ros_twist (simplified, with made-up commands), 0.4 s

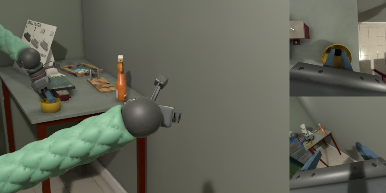R 817 -335 243, 34 90 -27, 91 -39 -13, 110. L 542 412 34, 39 0 -92, 0 -100 1, 21. Base. Camera 584 -1394 639, 18 93 -31, 98 -19 -1

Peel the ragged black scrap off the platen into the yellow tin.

right_twist: {linear: {x: 0.000, y: 0.000, z: 0.000}, angular: {x: 0.00, y: 0.00, z: 0.00}}
right_gripper: {position: 0.110}
left_twist: {linear: {x: -0.003, y: 0.025, z: 0.103}, angular: {x: 0.00, y: 0.01, z: 0.04}}
left_gripper: {position: 0.021}
cmd_vel: {linear: {x: 0.000, y: 0.000}, angular: {z: 0.000}}
